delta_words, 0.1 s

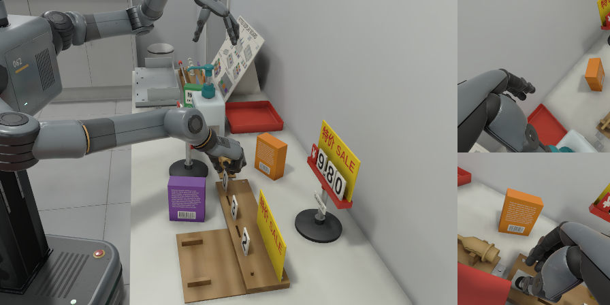R 16 597 879, 0 97 25, 98 -5 20, 17, tips 17 30 124, 25 63 125, 6 63 125, -13 40 66. L -28 333 1190, 0 100 0, -100 0 5, 96, tips 17 13 122, 29 -106 123, 6 -107 125, -18 -107 121. Camera 1483, 2 53 85, 100 -4 0

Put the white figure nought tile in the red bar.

R left 1 down 17 close 10t500505500i499493500m500495500r500500500 L right 0
